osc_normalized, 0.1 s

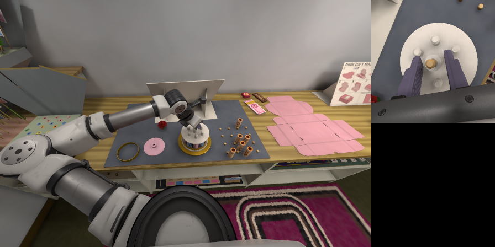R 649 -75 162, 31 -39 -87, -78 -62 0, 32. Base. Head -3 48. Camera 249 -4 614, 67 -4 -74, -5 -100 0

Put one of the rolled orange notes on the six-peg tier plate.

[0.011, -0.021, 0.064, 0.013, 0.000, 0.014, 0.35, 0.000, 0.000, 0.000, 0.000, 0.000]
